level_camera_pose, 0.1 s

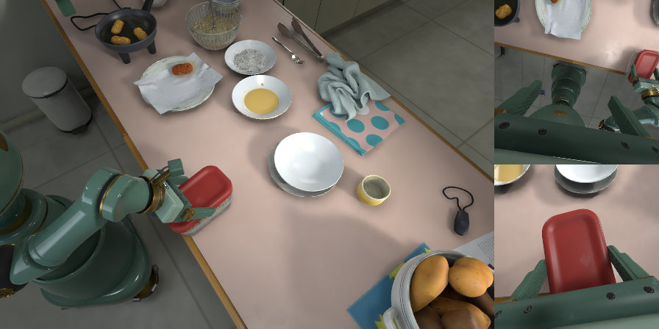R -115 595 267, 51 79 34, 64 -9 -76, 97. L -332 274 511, 0 100 0, 58 0 -81, 110. Camera 697, 0 86 51, 100 -1 0
R471649317551579534564491424097 L417569378500600500558500419110

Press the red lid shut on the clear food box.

R471651317551579534564491424087
